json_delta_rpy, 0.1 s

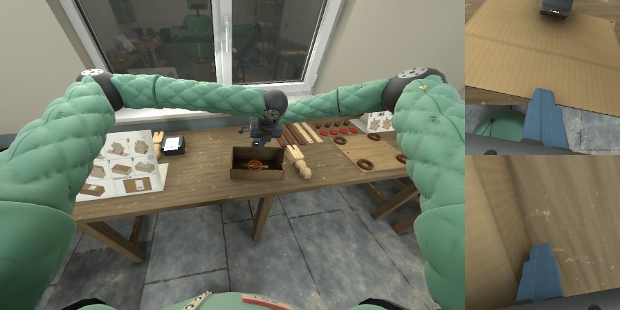R 825 -126 47, -1 0 -100, 100 -3 -1, 0. L 646 -123 252, 27 -1 -96, -3 -100 0, 0. Base. Head 0 43. Camera 149 -1 663, 72 0 -69, 0 -100 0

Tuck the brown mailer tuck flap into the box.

{"left": {"position": {"x": -4.9, "y": -0.2, "z": -6.7}, "rotation": {"roll": 0.0, "pitch": -3.7, "yaw": 0.1}}}
